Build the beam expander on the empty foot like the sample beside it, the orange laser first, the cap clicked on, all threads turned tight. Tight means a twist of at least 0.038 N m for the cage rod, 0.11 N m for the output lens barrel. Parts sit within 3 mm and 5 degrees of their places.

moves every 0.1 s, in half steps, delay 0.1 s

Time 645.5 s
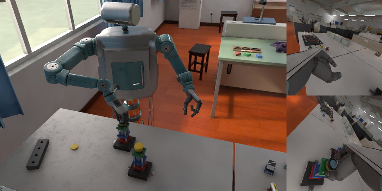C533 R462698488499600500580501440030t515516624i515578626m506544574e374631517 L552687487456562435417500556012t515472624i515434625m506456574e564693596

R498498498500428498500
R501498496498430500500e514498493
R502500498500426500500
R502500500500418500500
R502500502500412500500e547534484
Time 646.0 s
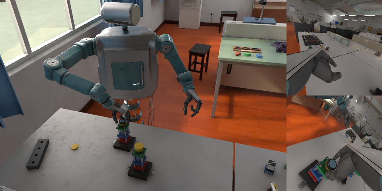C533 R462698487499600500600501502030t515516624i515578626m506544574e378634515 L552687487456562435417500556012t515472624i515434625m506456574e564693596

R502500502500404500500
R502500502500394500500
R502500502500388500500e607510479
R500500502500388500500
R500500502500388502500
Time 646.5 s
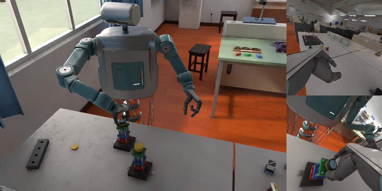C533 R463698488500600500558499581030t515516624i515578626m506544574e402638510 L552687487456562435417500556012t515472624i515434625m506456574e564693596

R500502500500396502500t500503500i500495499e610490502
R500500500498432502500t500505500i500493499
Rt500505500
Rt500505500i500496500
R498502498500500502500t500504500i500496500
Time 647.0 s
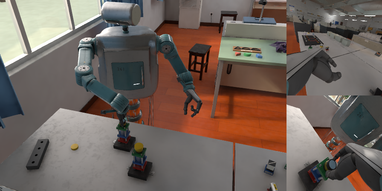C533 R463698488501600500502500600023t515520624i515572625m506544574e416637510 L553687487456562435417500556012t515472624i515434625m506456574e564693596

Rt500504500
Rt500504500i500501500
Rt500504499i500497499
Rt501510498i501490498m500500498
Rt501516496i502482496m500500497
Rt501517495i502482495
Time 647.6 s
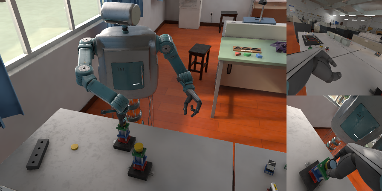C533 R463698488500600500502500600018t515524624i515569625m506544573e417637510 L552687487456562435417500556012t515472624i515434625m506456574e564693596

Rt501518495i502482495m500500497
R500500500m500500497
Rm500500497
Rm500500497
R500500500500508500500
